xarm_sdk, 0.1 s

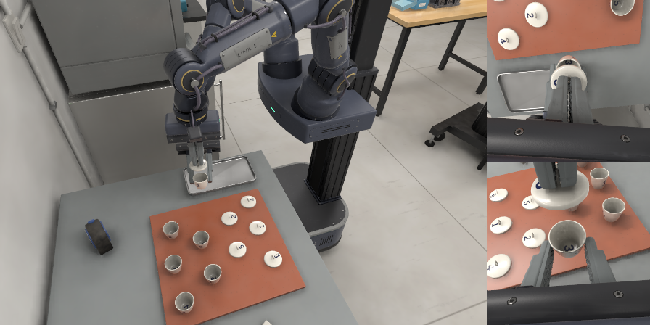R 509 379 88, 17 83 -52, 98 -20 0, 34. L 512 397 172, 0 -1 -100, 98 -20 0, 2. Camera 579 951 684, -22 -69 -69, -95 31 0
right.set_servo_cartesian([508.9, 378.7, 88.2, -179.7, -58.4, 78.0])
right.set_gripper_position(262)
left.set_servo_cartesian([512.2, 397.4, 172.3, 179.8, 0.3, 78.6])
left.set_gripper_position(16)

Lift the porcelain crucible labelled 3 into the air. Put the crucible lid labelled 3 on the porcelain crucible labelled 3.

right.set_servo_cartesian([533.5, 409.8, 57.3, -180.0, -55.3, 77.7])
right.set_gripper_position(234)
left.set_servo_cartesian([536.8, 428.0, 171.8, 179.7, 0.1, 78.6])
left.set_gripper_position(0)
